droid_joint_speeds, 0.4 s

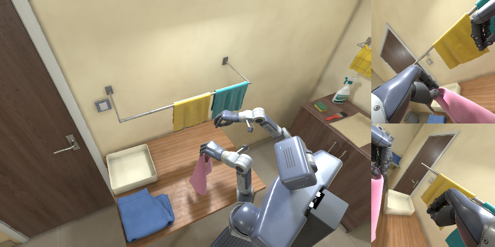R joints 54 72 -47 112 72 -64 11, 519 -137 1226, 46 36 -81, 66 47 58, 0, tips 12 47 121, 23 48 124, 3 53 127, -13 51 121, -27 53 110. L joints -63 56 15 123 -62 -95 -5, 443 48 1227, 58 7 -81, -80 -8 -59, 1, tips 16 -37 125, 22 -53 126, 4 -53 126, -12 -47 122, -28 -49 109. Torso joints 598. Base. Camera 9 609 2159, 50 -48 -72, -69 -72 0

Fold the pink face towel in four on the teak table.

[0.00, 0.00, 0.00, 0.00, 0.00, 0.00, 0.00, 1.00, 0.000, 0.000, 0.000, 0.000, 0.000, 0.000, 0.000, 0.000, 0.000, 0.000, 0.000, 0.000, 0.000, 0.000, 0.000, 0.00, 0.00, 0.00, 0.00, 0.00, 0.00, 0.00, 1.00, 0.000, 0.000, 0.000, 0.000, 0.000, 0.000, 0.000, 0.000, 0.000, 0.000, 0.000, 0.000, 0.000, 0.000, 0.000, 0.000, 0.000, 0.000, 0.000]
